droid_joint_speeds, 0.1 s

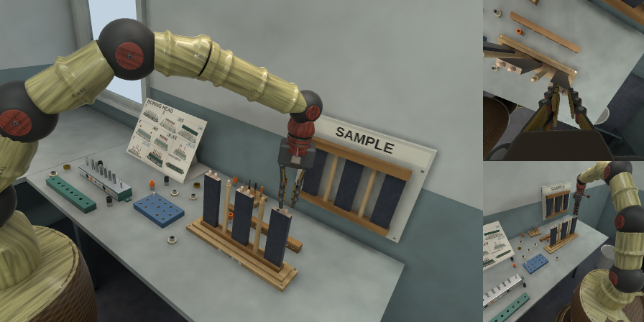R joints 46 32 17 64 0 67 -63, 530 -514 287, 0 0 -100, 29 -96 0, 18. Torso joints 250. Base. Camera -219 -688 812, 80 35 -48, 44 -89 9

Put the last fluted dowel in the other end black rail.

[-0.25, -0.17, 0.05, 0.16, 0.00, -0.04, 0.25, 0.86, 0.000, 0.000, 0.000, 0.00]
